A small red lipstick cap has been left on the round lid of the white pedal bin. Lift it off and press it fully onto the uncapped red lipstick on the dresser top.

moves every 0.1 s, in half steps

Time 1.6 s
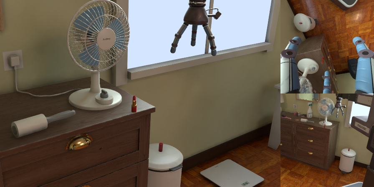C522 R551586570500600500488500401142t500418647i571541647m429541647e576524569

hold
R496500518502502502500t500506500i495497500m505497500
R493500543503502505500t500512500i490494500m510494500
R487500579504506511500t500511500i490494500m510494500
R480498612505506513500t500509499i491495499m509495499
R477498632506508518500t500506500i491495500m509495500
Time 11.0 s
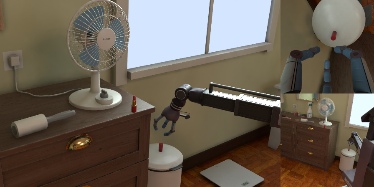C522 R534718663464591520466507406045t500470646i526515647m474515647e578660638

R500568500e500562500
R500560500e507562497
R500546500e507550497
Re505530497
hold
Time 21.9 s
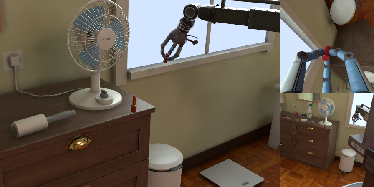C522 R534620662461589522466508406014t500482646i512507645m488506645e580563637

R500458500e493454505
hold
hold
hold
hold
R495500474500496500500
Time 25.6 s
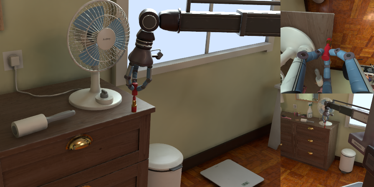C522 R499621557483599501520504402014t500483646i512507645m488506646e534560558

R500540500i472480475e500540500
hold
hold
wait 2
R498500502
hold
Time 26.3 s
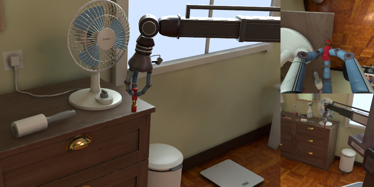C522 R499625557483599501520504402014t500482646i512506645m488506646e534565558

hold
hold
hold
R500500502
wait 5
R500502500
R500504500
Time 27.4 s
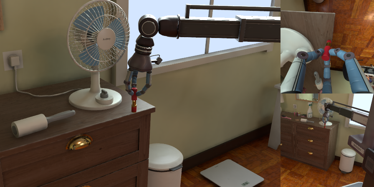C522 R499625558483599501520504402014t500482646i512506645m488506646e534565558

R500506500
R500506500
R500508500
R500510500
R500512500
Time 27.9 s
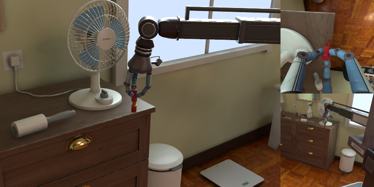C522 R499627558483599501520504402014t500482646i512506645m488506646e534566558

R500512500
R500512500
R500512500
R500514500t500528482m526479478
R500514500
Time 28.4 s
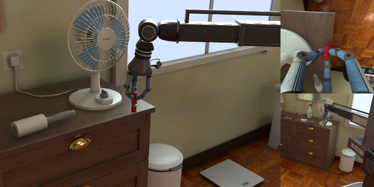C522 R499629558483599501520504402014t500482646i512506645m488506646e534568558

R500514500
R500512500
R500510500
R498502500e500500500
hold
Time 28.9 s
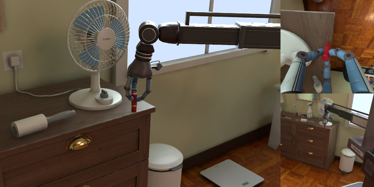C522 R499631558483599501520504402014t500482646i512506645m488506646e534571558

Rt500527484i470483475m532483473
hold
hold
Rm530481474
R500498500
R500494500
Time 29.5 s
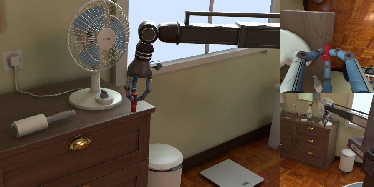C522 R499631558483599501519504402014t500483645i512507645m489507645e534570558

R500492500
hold
hold
hold
hold
Rm529480474
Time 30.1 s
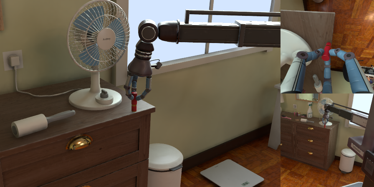C522 R499630558483599501520504402014t500483646i512507645m489507645e534569558

R500504502
R500508500
hold
hold
R500502500
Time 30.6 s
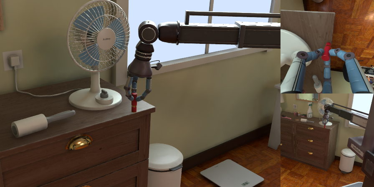C522 R499631558483599501520504402014t500482646i512507645m489507645e534570558

hold
hold
R500500500
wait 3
Rt500520490i477486484m522485484
Rt500506497i493496496m507495496
Rt500499500i501500500m499500500
Rt500499500i501500500m499500500
Rt500498500i501501500m499500500
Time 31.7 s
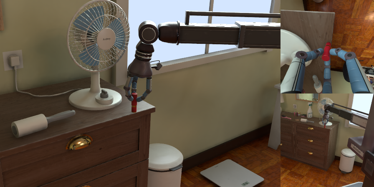C522 R499631558483599501520504402018t500480646i514508646m487508646e534570558

Rt500498500m499501500
Rt500494500i506504500m493504500
Rt500491500i511506500m489506500
Rt500494500i509505500
Rt500498501i505503501
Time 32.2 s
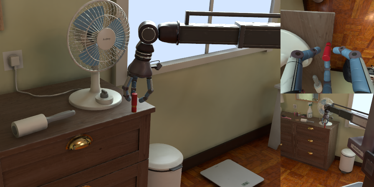C522 R499631558483599501519504402039t500472646i523513646m477514646e534570558

R500498500500500502500t500498501i504502501m496502501
R500496500499500512500t500494501i506504501m494503501
R502490500497500522500t500494500
R504484501498500530500i504502500m496502500
R504480501497500534500
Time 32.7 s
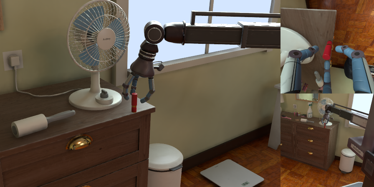C522 R499630558475597500519505402052t500466647i529517647m471517647e539570559

R504476501498500536500
R502474500497500534500
R502480500499500524500
hold
hold
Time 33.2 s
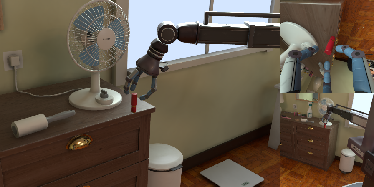C522 R499625558457590499518508402053t500466647i530517647m470517647e550570559

R500498500500500502500
hold
hold
R500496500
R500484500e500484502
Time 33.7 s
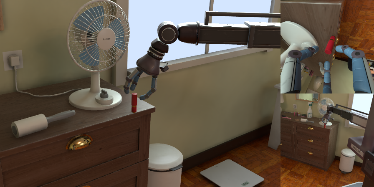C522 R499625558456590499518508402053t500466647i530517647m470517647e551570559

R500464500e500466500
R500444500e504450501
R500428500e508440502
R500424500e508438502
R500424500e506438501
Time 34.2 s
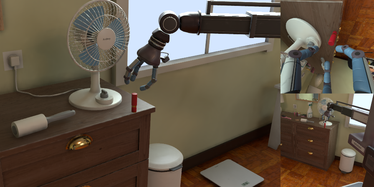C522 R499615558455589499518508402053t500466647i530517647m470517647e552561559

R500426500e504438501
R500430500e500438500
R500440500e494438501
R500456500e492452500
hold
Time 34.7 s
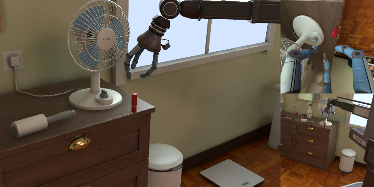C522 R499603558456590499518508402053t500466647i530517647m470517647e551549559

hold
hold
hold
hold
hold
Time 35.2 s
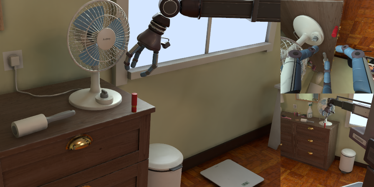C522 R499603558456590499518507402053t500466647i530517647m470517647e551548559

hold
hold
hold
hold
hold
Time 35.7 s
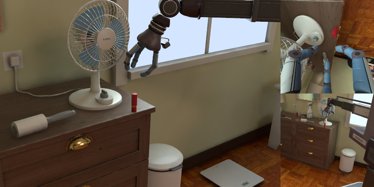C522 R499603558456590499518507402053t500466647i530517647m470517647e551548559

done
